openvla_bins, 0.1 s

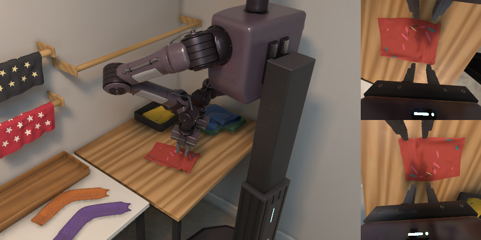R 53 77 1577, -18 82 55, -91 -34 22, 27. L 9 138 1482, -12 75 65, 92 34 -22, 28. Base. Camera 1822, 3 -84 -54

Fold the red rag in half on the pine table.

118 122 129 127 130 126 62 118 122 129 127 130 125 65 128 128 128
